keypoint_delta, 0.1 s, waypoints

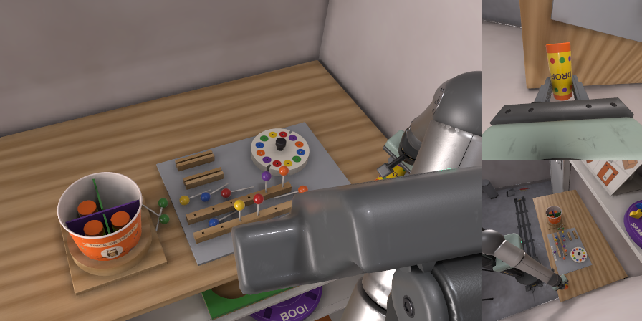R 409 863 769, 8 92 38, -65 -24 72, 38. Camera 944, 2 74 67, 100 -3 0

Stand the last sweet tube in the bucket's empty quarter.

R493500481510482545512482524
